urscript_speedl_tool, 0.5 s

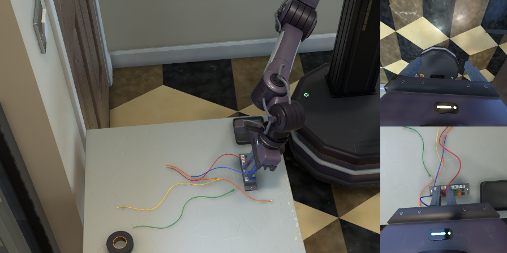R 113 1233 881, -37 93 -3, -9 0 100, 12. L 601 1299 1184, 0 100 0, -100 0 -9, 110. Camera 2027, -2 77 64, 100 3 0

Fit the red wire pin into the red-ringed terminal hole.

speedl(in_tool([0.003, 0.000, -0.009, 0.00, 0.00, 0.00]), a=5) # right
rq_move(227) # right
speedl(in_tool([0.000, 0.000, 0.000, 0.00, 0.00, 0.00]), a=5) # left
rq_move(0) # left
